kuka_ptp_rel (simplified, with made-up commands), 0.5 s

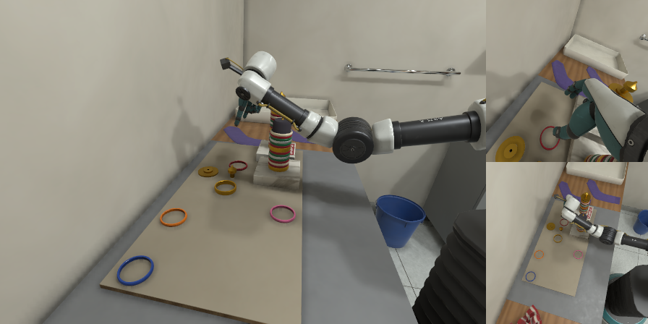R joints 72 23 54 -28 -97 83, 620 -565 187, 31 -12 -94, -26 -97 4, 75, tips 15 2 124, 24 91 126, 6 92 126, -10 41 66, -21 39 59. Torso joints 228. Base. Camera 651 268 438, -5 -89 -45, -100 4 2

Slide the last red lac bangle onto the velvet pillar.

PTP_REL {A1 -3.03, A2 -2.63, A3 -9.36, A4 2.70, A5 5.95, A6 -10.90}
GRIP(74.1)
